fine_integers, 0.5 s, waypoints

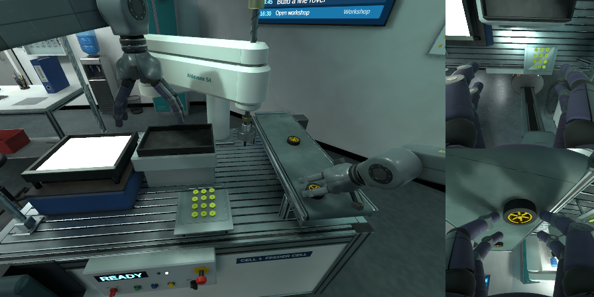R 584 -383 34, 60 14 -79, -23 97 0, 75, tips 22 -47 176, 22 47 176, -22 46 176, -22 -45 175. L 667 159 280, 0 0 -100, 0 -100 0, 151, tips 22 88 176, 22 -88 176, -22 -88 176, -22 88 176. Camera 138 -8 526, 81 -7 -57, -9 -100 0
58382,-38252,3379,-2902,24627,983,7495,2211,-4684,17615,2211,4731,17609,-2211,4571,17571,-2211,-4526,17544,66689,15936,28021,31416,4,-13,15130,2211,8760,17589,2211,-8761,17589,-2211,-8762,17588,-2211,8767,17586

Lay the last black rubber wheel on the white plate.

57880,-38393,6311,-2903,24626,981,8791,2211,-5383,17615,2211,5325,17609,-2211,5336,17602,-2211,-5323,17611,65283,13151,27212,31236,857,97,12998,2211,7381,17609,2211,-7328,17615,-2211,-7328,17614,-2211,7330,17613
